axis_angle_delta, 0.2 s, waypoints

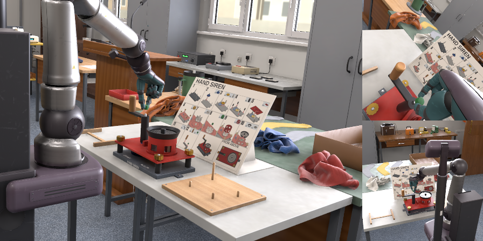R 438 167 183, -1 0 -100, 94 35 -1, 6, tips 15 30 124, 16 57 125, 7 45 62, -10 42 56, -22 42 51. Base. Camera -405 -1067 489, 61 75 -23, 78 -61 8

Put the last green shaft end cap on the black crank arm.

position: 0.1 0.1 -0.9; rotation: -0.33 0.94 0.00 2.3; gripper: 0.0; thumb: 0.2 1.7 -0.5; index: 0.3 -1.4 -0.6; middle: 0.0 0.0 0.0; ring: 0.0 0.0 0.0; little: 0.0 0.0 0.0
base: 0.0 0.0 0.0
